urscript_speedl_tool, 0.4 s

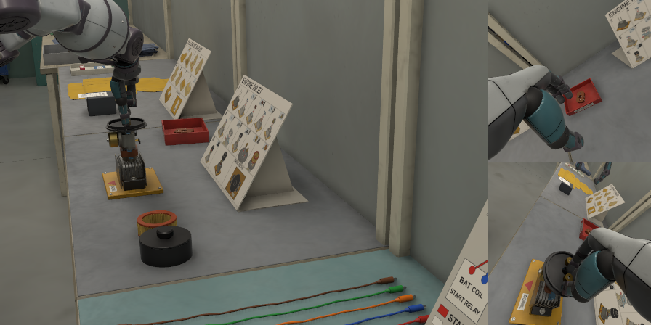R -332 426 1701, -1 100 0, -4 0 100, 10, tips 21 37 153, 24 80 155, 9 55 80. L -447 323 2131, -1 100 0, -97 0 -26, 80, tips 21 -8 153, 34 -108 155, 9 -108 154. Base. Camera 628, -1 31 95, 100 3 0

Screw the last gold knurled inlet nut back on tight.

speedl(in_tool([0.000, 0.001, -0.020, 0.03, 0.02, -1.43]), a=5) # right
rq_move(230) # right
set_thumb([0.000, -0.002, 0.000]) # right
set_index([0.000, 0.000, 0.000]) # right
set_middle([0.000, -0.003, 0.008]) # right
speedl(in_tool([0.000, 0.000, 0.000, 0.00, 0.00, 0.00]), a=5) # left
rq_move(85) # left
set_thumb([0.000, 0.000, 0.000]) # left
set_index([0.000, 0.000, 0.000]) # left
set_middle([0.000, 0.000, 0.000]) # left
set_base([0.000, 0.000, 0.000])
